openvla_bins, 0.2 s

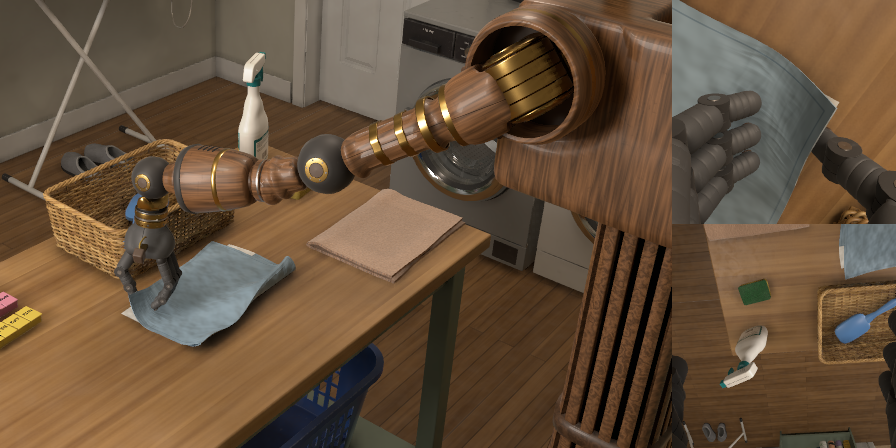R -67 -505 1948, -4 86 51, -61 38 -70, 126, tips 0 -75 145, 23 74 147, 0 74 147, -23 74 147. L -356 132 1889, -12 92 37, -98 -16 8, 30, tips 0 25 145, 23 -23 147, 0 -23 147, -23 -23 147. Camera 1129, 5 -86 -51

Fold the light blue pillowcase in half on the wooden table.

128 128 128 128 128 128 255 128 128 128 128 128 128 128 128 128 128 128 128 128 128 128 128 128 128 65 128 128 128 128 128 128 128 128 128 128 128 128
